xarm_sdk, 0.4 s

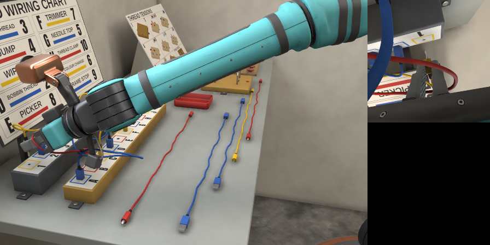R 868 297 102, 88 5 -47, -5 100 1, 11. Base. Camera 359 842 455, 28 -87 -41, -95 -31 0
arm.set_servo_cartesian([867.5, 297.0, 102.3, 178.4, 61.9, -178.4])
arm.set_gripper_position(85)
base.move(0.0, 0.0, 0.0)

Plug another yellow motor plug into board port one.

arm.set_servo_cartesian([870.8, 299.2, 91.6, 178.5, 62.2, -178.3])
arm.set_gripper_position(0)
